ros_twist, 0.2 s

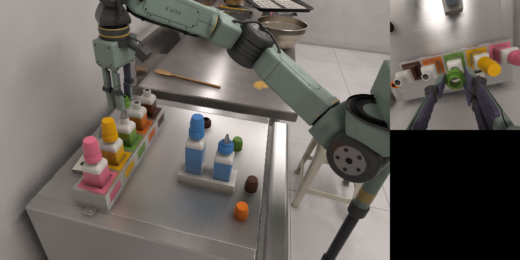R 781 29 181, 0 0 -100, 20 98 0, 34. Base. Camera 466 581 538, 19 -79 -58, -96 -26 5

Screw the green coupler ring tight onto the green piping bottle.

twist: {linear: {x: 0.000, y: 0.002, z: -0.094}, angular: {x: 0.00, y: 0.00, z: 0.00}}
gripper: {position: 0.024}
cmd_vel: {linear: {x: 0.000, y: 0.000}, angular: {z: 0.00}}
